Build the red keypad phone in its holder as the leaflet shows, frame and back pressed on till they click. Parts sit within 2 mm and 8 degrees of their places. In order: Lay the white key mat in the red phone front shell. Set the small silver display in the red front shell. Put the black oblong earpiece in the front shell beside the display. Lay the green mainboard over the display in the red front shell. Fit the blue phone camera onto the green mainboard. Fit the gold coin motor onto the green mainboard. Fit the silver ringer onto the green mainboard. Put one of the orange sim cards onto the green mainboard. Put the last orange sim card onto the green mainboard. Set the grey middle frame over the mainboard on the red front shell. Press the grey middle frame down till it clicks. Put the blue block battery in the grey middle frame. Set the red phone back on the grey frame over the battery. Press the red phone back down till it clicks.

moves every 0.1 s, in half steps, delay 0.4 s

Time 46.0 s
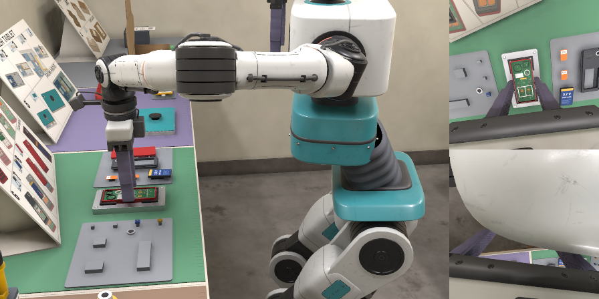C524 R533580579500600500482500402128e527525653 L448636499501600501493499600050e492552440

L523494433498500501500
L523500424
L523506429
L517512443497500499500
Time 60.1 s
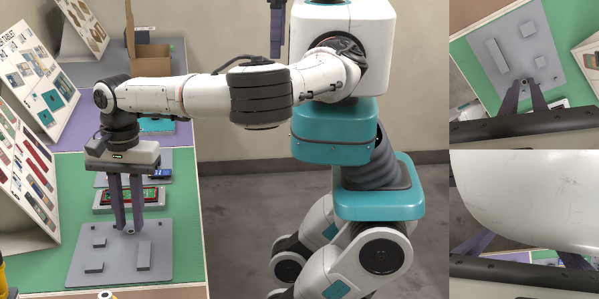C524 R533580579500600500482500402128e527525653 L453638468500600500402500518024e511556423

hold
hold
L500500500501500502490
hold
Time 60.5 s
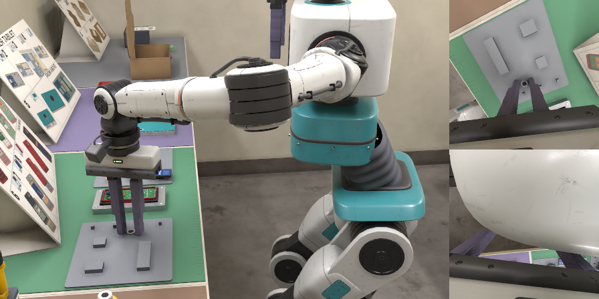C524 R533580579500600500482500402128e527525653 L453640468500600499402501518024e510557423

hold
hold
hold
L500500500500500500497
hold
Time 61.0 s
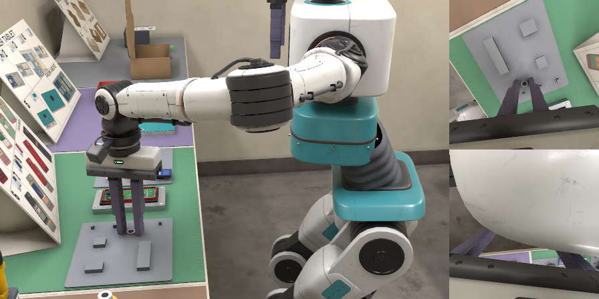C524 R533580579500600500482500402128e527525653 L453640468500600500402500518024e511557422

hold
L500500500500500500496
L500500500500500500508
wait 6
L500488500
L499476503
L491472518
L482476536
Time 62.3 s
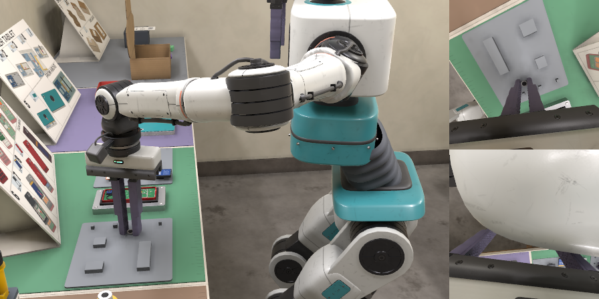C524 R533580579500600500482500402128e527525653 L453640468500600500402500518015e511557422

L468478558499500498500
L459482576
L455488582
L457496581501498502500
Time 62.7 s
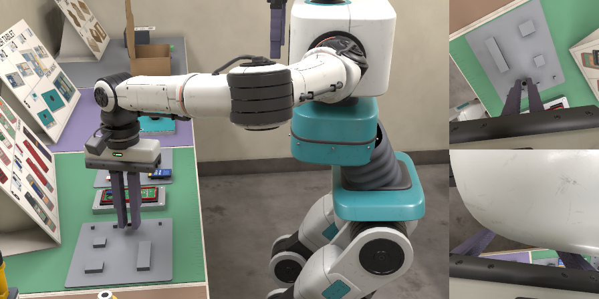C524 R533580579500600500482500402128e527525653 L452636469499600500402499518015e510556423

L467504565
L477510544
L486512522
L495512507
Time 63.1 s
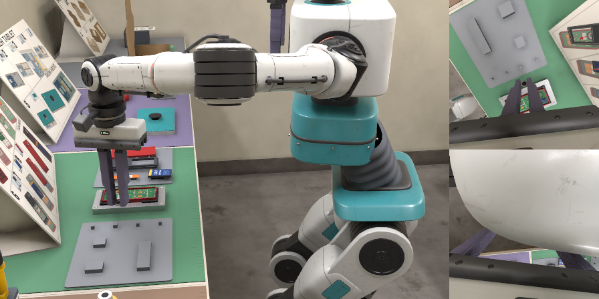C524 R533580579500600500482500402128e527525653 L444632485501600499402501518015e497551434

L500508500
hold
hold
hold
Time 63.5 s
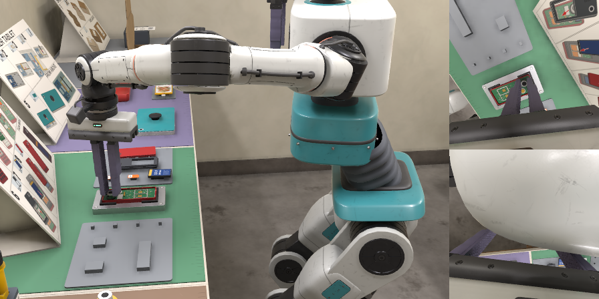C524 R533580579500600500482500402128e527525653 L438634495500600500402500517015e490551443

L500504500
L500508500
hold
hold
L500502500500500500510
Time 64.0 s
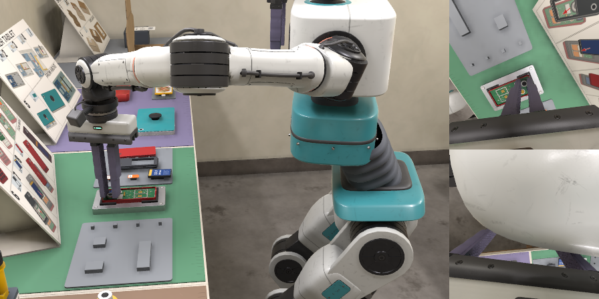C524 R533580579500600500482500402128e527525653 L438635495500600500402500517015e490551443

L500502500500500500506
hold
hold
hold
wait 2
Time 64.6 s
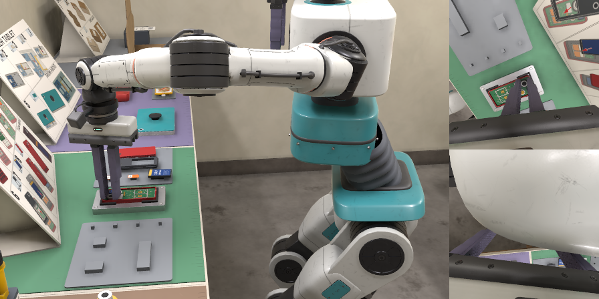C524 R533580579500600500482500402128e527525653 L438636495500600500402500517015e490551443

hold
L500494500
L501486502500502500500
L503484510500514500503
L504486522500530500500
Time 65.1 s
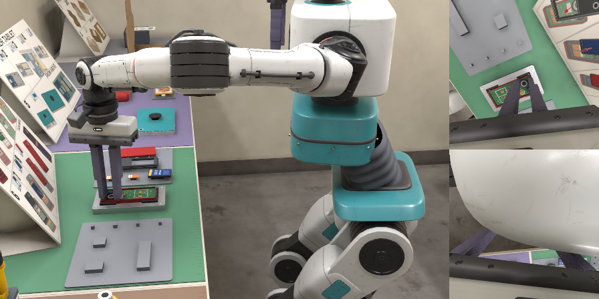C524 R533580579500600500482500402128e527525653 L438636495500600500402500517021e490551443

L509490538500548500500
L512492548500562500500
L512496552500568500500
L513500554500568500500
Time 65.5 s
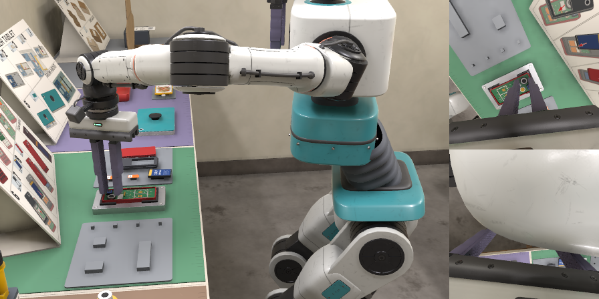C524 R533580579500600500482500402128e527525653 L439633497500600500403500525022e490551443

L513502554500568500500e482496531
L514504551500570500500e483494533
L514508551502570499500
L513512549502566499500
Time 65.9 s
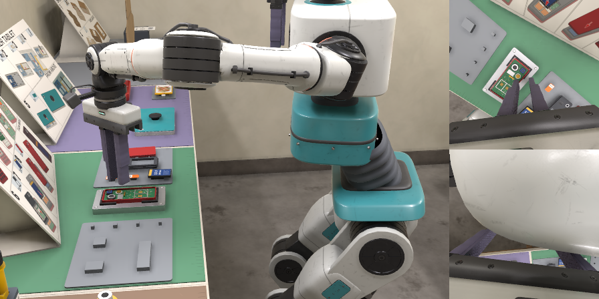C524 R533580579500600500482500402128e527525653 L441632507500600500425500566024e487550448

L508512540500552500500
L506514530500536500500
L503512514500520500500
L502510504
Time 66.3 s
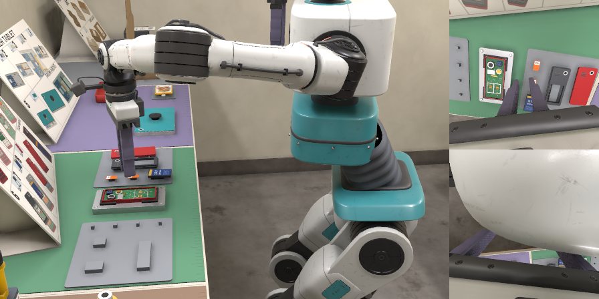C524 R533580579500600500482500402128e527524653 L445633519500600500470500595024e483550455

L500506500
hold
hold
hold
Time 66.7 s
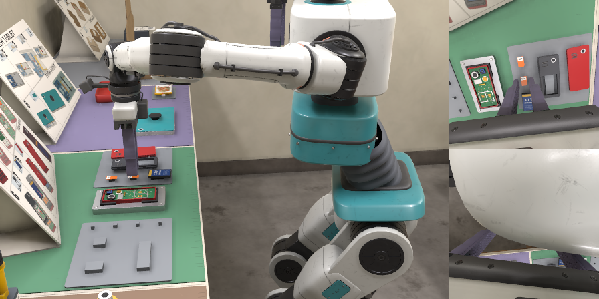C524 R533580579500600500482500402128e527524653 L446636524500600499493501600024e480552460

L500508500
L500514500
L500514500
L500510500
hold
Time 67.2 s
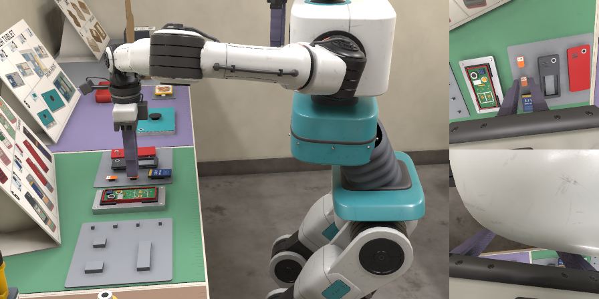C524 R533580579500600500482500402128e527524653 L446637524500600500493500600024e480552460

hold
hold
L500500500500498500489
hold
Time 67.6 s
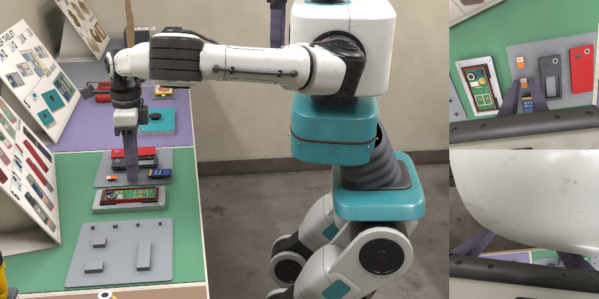C524 R533580579500600500482500402128e527524653 L446639524500600500493500600024e480554460

hold
hold
hold
hold
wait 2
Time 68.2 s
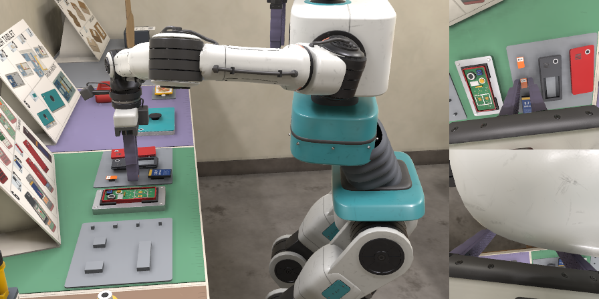C524 R533580579500600500482500402128e527524653 L446639524500600500492500600014e480554460

L500492500
L501486497
L505482482
L511480463
L519480442
L524484426
L524490417
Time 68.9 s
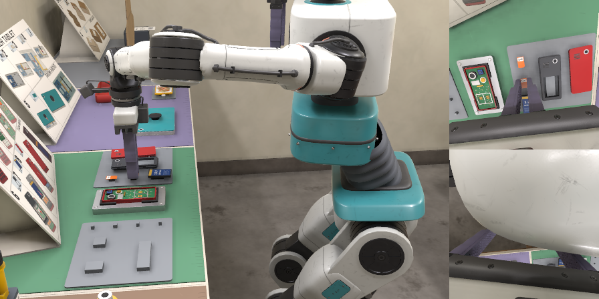C524 R533580579500600500482500402128e527524653 L446638524500600500492500600014e480553460

L525496419
L522502436
L514508455e527502469
L507512477
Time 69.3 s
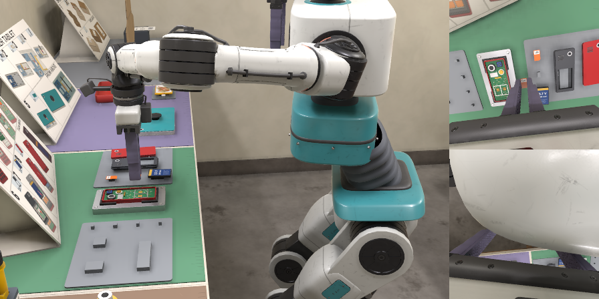C524 R533580579500600500482500402128e527525653 L449634512500600500492500600014e486552448

L504510494
L500506500
hold
hold
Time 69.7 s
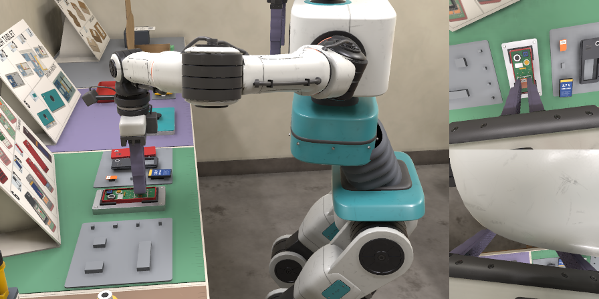C524 R533580579500600500482500402128e527525653 L454634498500600500492500600014e495553436

L501500502
hold
hold
hold
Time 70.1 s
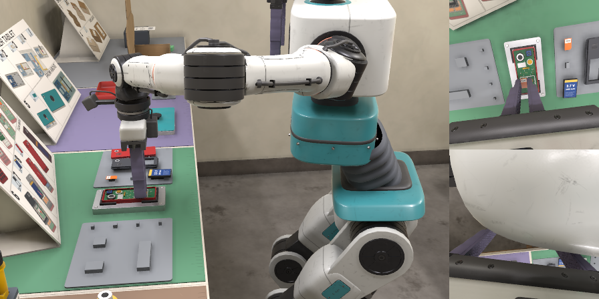C524 R533580579500600500482500402128e527525653 L454635497500600500492500600014e495553436

hold
L500502500
hold
hold
hold
hold
L500500500500500500506
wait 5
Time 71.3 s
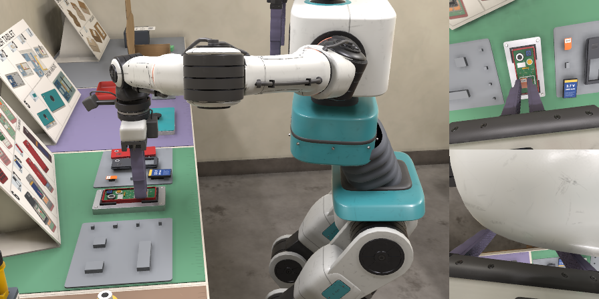C524 R533580579500600500482500402128e527525653 L454636497500600500492500600014e495554436

L500494500
L499486503500500500503
L488484517
L472486534
L455490553
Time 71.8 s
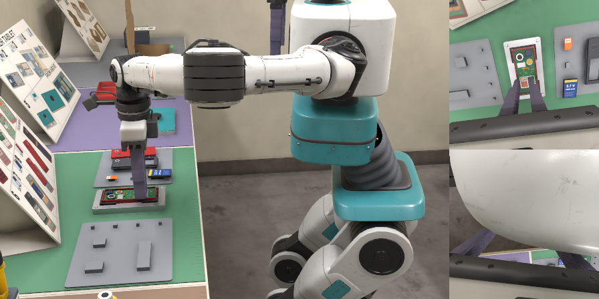C524 R533580579500600500482500402128e527525653 L454636497500600500492500600020e495554436

L441496571
L436504580
L438510579
L450514562
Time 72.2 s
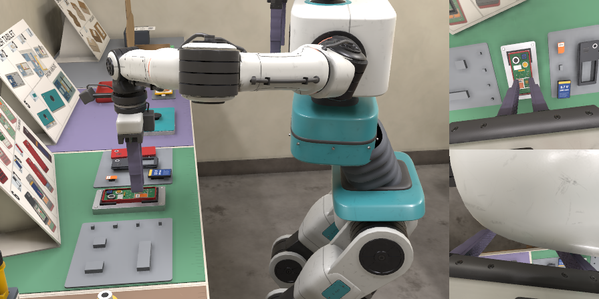C524 R533580579500600500482500402128e527525653 L451633501500600500492500600023e492552439

L465518542
L481516520
L495512507
L498506501
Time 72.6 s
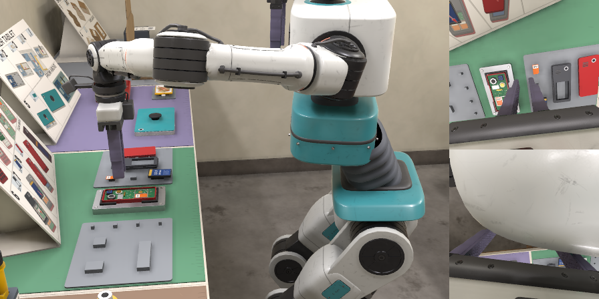C524 R533580579500600500482500402128e527524653 L438633517501600499492501600023e481553458

hold
L499500498
hold
hold
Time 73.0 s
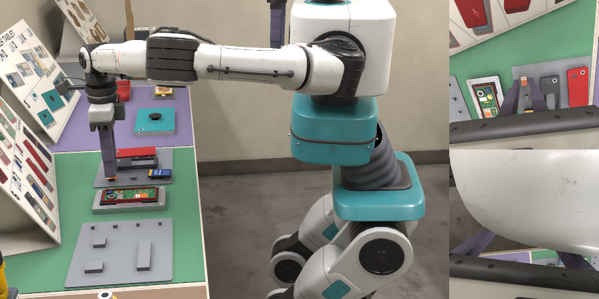C524 R533580579500600500482500402128e527524653 L433636523500600500492500600023e478555465

L500500500
L500504500
L500512500
L500514500500502500500e499500503
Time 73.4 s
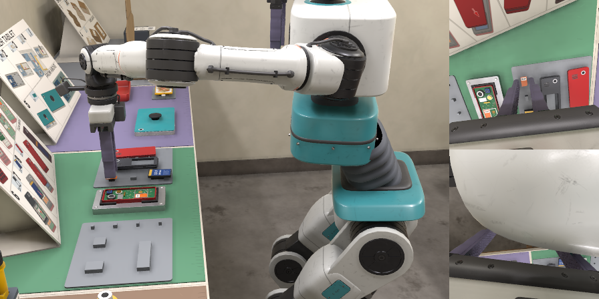C524 R533580579500600500482500402128e527525653 L433636523500600500492500600023e478555465

L500512500
L500506500
hold
hold
hold
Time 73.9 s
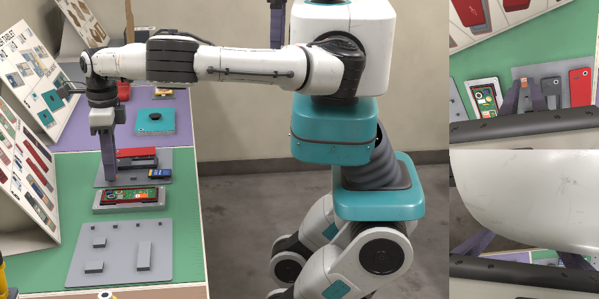C524 R533580579500600500482500402128e527524653 L433639523500600500492500600023e478555465

L500500500500500500490
hold
hold
hold
hold
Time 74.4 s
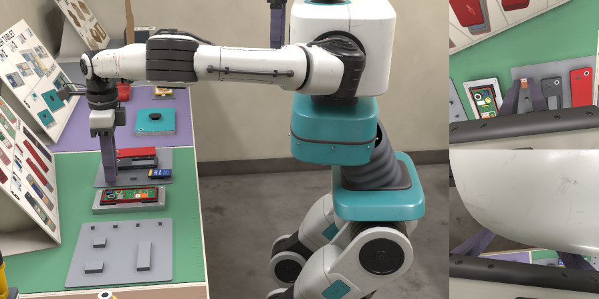C524 R533580579500600500482500402128e527524653 L433639523500600500493500600023e478555465

hold
L500494500
L503486496
L514480487
L526480472
L542480453
